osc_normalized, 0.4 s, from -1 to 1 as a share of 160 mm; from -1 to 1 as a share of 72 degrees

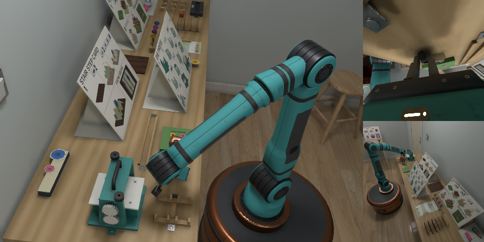R 491 -9 818, -39 -52 -76, 80 -60 0, 20. Camera 801 752 1783, -28 -69 -66, -95 30 9

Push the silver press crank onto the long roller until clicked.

[-0.001, -0.003, 0.080, 0.000, 0.000, 0.000, 1.00]
